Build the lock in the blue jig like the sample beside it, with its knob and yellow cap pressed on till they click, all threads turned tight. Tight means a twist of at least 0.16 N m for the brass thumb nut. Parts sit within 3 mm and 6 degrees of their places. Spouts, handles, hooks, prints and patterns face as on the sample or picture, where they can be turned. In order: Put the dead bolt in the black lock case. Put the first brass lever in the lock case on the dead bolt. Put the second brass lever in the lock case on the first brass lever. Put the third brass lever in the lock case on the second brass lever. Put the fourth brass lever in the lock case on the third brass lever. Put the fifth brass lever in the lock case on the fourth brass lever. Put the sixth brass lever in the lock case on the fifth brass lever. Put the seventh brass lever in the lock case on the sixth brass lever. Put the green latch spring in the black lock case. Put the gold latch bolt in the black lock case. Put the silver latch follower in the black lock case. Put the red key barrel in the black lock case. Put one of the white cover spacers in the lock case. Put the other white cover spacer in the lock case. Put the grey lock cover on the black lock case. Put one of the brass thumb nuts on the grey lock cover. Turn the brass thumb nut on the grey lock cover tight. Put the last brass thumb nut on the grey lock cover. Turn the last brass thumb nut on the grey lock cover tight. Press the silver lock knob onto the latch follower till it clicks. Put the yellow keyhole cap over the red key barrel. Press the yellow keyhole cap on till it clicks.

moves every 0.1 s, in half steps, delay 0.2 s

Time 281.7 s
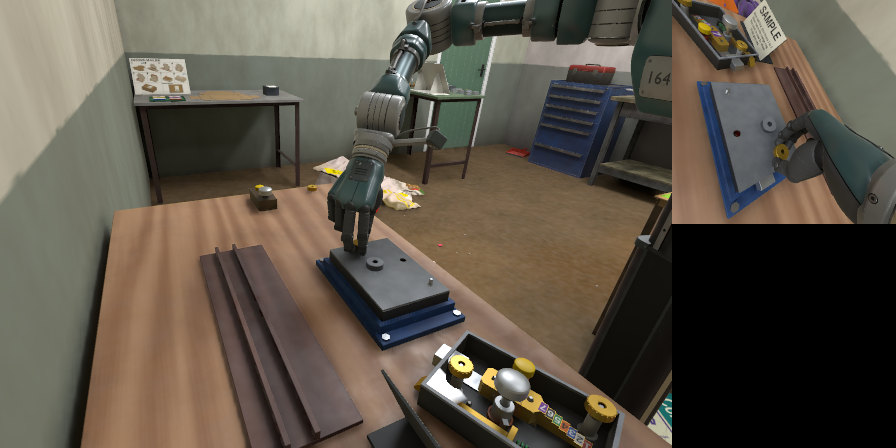C527 R511576381499600500459500409016t515531624i525561626m506564625r490541562l479540556e548490471

R503498499500566500500t501505499m500497499
R502498501500584500500t501504499i499495499r500501498l500501498e503552486
R502498501499604502500t501506498i499494498m500495498
R500498500501616503500t501507498i499493498r500501499l500500498e481554439
R501500498502620501500r500501499
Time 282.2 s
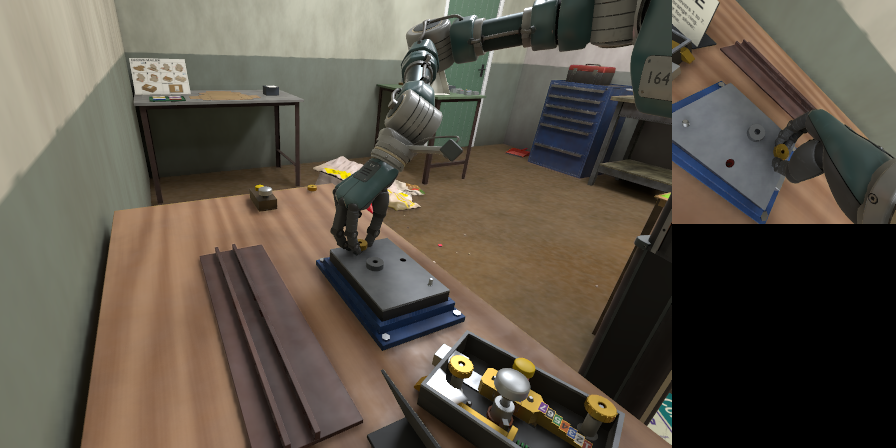C527 R511576381500600500414500449017t516531624i524562626m506564625r490541558l479541553e550500472

R503498499500620500500t500508498e473546408
R502498501500620500500t501511497i498493498m500495498r499501499l500501499
R502498501502618501500t501512497r499501499
R504498500503608499500e490532410
R506498500503568499500i499494498
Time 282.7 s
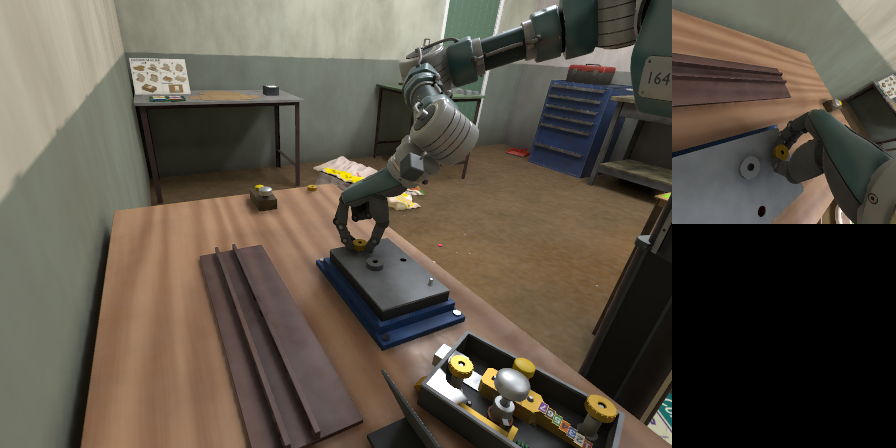C527 R511576381499600499412500548017t516530624i524560626m507563625r490542557l478542551e545513454

R504498500502528501500t501510498
Rt501509498i499494498
Rt501508498m499496499
R504498500t500507498i498495498m499497499
R504496500t500503499i499498499m500499499
